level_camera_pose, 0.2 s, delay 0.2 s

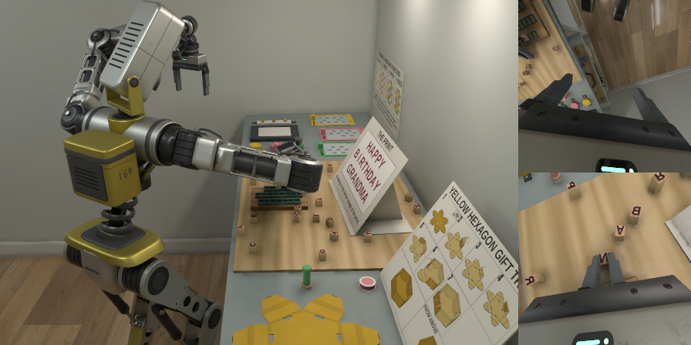R 93 759 1536, 11 76 64, 99 0 -16, 15. L -240 465 1657, 0 100 0, -84 0 54, 110. Base. Camera 790, -1 43 90, 100 3 0
R523690634511576564599500484015 L440616664500600500416500554110 B500500500

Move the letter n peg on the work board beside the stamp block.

R523690634511576564599500484032
